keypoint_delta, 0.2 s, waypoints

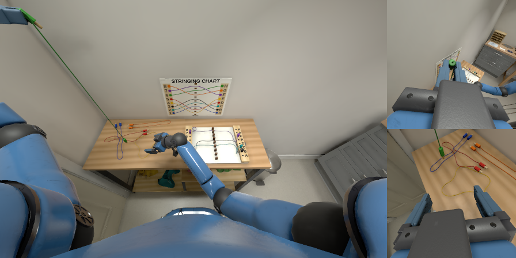R -239 646 384, -77 58 27, 33 1 94, 94. L -446 87 427, 80 21 57, 58 0 -81, 14. Base. Camera 1597, 0 80 60, 100 0 0

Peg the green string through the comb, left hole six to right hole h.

R494501500499500502501499502 L500500500492500511508500489 B500500500
